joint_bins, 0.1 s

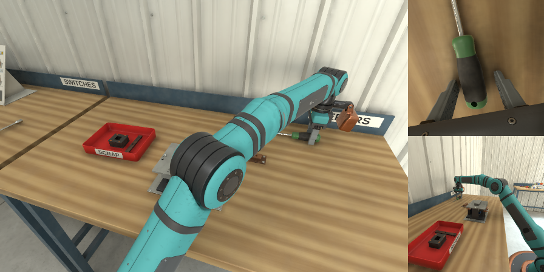R joints 28 39 53 0 88 59, 914 -446 16, 0 0 -100, 100 6 0, 56. Base. Camera 146 -290 515, 76 28 -59, 34 -94 -2

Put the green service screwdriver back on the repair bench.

128 128 125 128 131 128 130 128 128 128
